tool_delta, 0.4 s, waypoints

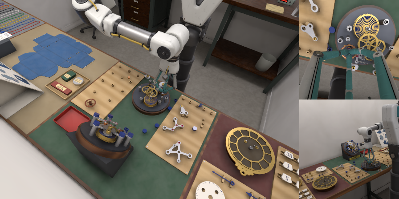R 119 615 535, 0 100 2, -68 -2 73, 2, tips 0 -7 199, 6 3 199, -7 4 199. Camera 1547, 6 79 61, 100 -8 0

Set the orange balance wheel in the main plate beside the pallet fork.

R500500506500500500498t500509498i490494496m510493495
